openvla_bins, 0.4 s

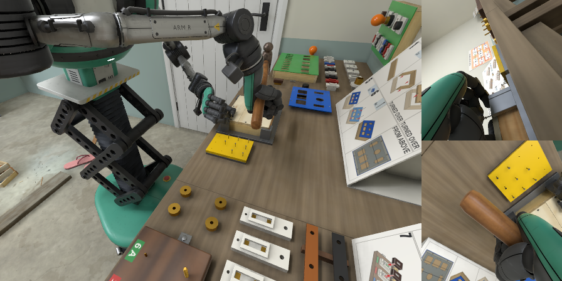R 176 -66 468, 91 37 16, -35 52 78, 0, tips 15 64 95, 20 42 63, 5 40 62, -10 37 61, -18 29 60. L 68 -68 616, 86 42 -29, 48 -47 74, 10, tips 16 -28 106, 18 -62 107, 6 -44 74, -10 -40 66, -22 -40 59. Base. Camera 1185, -2 -78 -62

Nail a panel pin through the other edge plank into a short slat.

128 128 128 128 128 128 0 128 128 128 128 128 128 128 128 128 128 128 128 128 128 128 105 103 131 133 111 109 23 128 126 127 128 128 128 128 128 128 128 128 128 128 128 128 128 128 128
